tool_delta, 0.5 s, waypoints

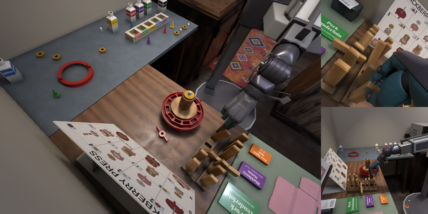R 324 519 263, 1 100 -1, -72 0 -70, 8, tips 15 36 122, 23 58 122, 6 58 123, -8 28 71, -16 30 62. Base. Camera 641, 9 85 53, 99 -10 0

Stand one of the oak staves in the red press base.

R487498448500500515492t503522490i499490497m499489494r500500498l501500502 B500500500
